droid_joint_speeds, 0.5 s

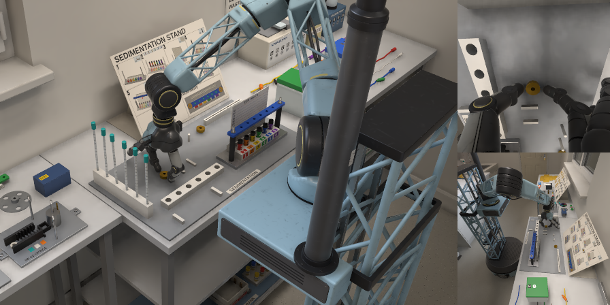R joints 49 67 61 123 -84 54 71, 583 -5 814, 0 0 -100, 100 -8 0, 37, tips 0 -32 176, 30 124 157, 0 29 178, -30 123 159. Torso joints 543. Camera -419 969 1952, 49 -63 -60, -76 -65 6

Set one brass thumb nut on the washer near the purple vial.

[-0.01, 0.00, -0.01, 0.00, 0.00, -0.01, 0.00, 0.75, 0.000, 0.000, 0.000, 0.000, 0.000, 0.000, 0.000, 0.000, 0.000, 0.000, 0.000, 0.000, 0.000]
